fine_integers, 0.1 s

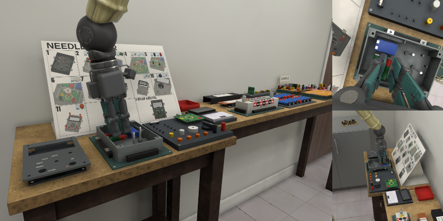R 697 -110 33, -5 -17 -98, -96 30 0, 17. Camera 268 216 219, 61 -75 -26, -77 -64 2
69656,-10992,3263,17764,-24106,1642,1691

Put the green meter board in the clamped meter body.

69598,-10937,5340,17767,-24103,1633,1692
